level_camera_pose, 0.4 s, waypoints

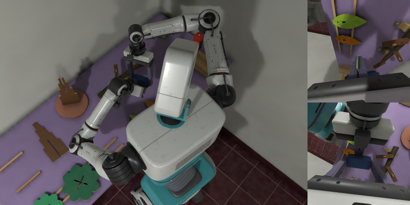R -39 1217 810, 8 97 -24, -88 18 44, 89. L -35 1274 785, 37 83 43, -88 17 43, 3. Base. Camera 1422, 1 87 49, 100 -2 0
R490804453508597476412518544089 L491819446537583543412517543003 B500500500

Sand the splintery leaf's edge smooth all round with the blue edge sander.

R492806454507596473412518544079 L492818447538582543412518543000
